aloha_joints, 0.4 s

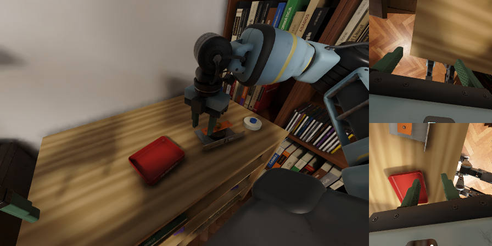R joints 147 60 -98 120 -73 95 -45, 437 -275 169, 0 0 -100, -97 -26 0, 44. L joints 135 47 -86 118 -76 97 -107, 441 193 159, 0 0 -100, 0 -100 0, 110. Torso joints 313. Base. Head -35 40. Camera 213 -49 444, 63 -44 -64, -57 -82 0
[2.362, 0.820, -1.501, 2.067, -1.334, 1.697, -1.873, 1.00, 2.568, 1.041, -1.710, 2.087, -1.282, 1.659, -0.787, 0.40, 0.313, 0.000, 0.000, 0.000, -0.610, 0.690]

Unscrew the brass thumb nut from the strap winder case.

[2.360, 0.820, -1.502, 2.068, -1.336, 1.696, -1.873, 1.00, 2.568, 1.106, -1.761, 2.044, -1.330, 1.644, -0.087, 0.40, 0.314, 0.000, 0.000, 0.000, -0.610, 0.690]
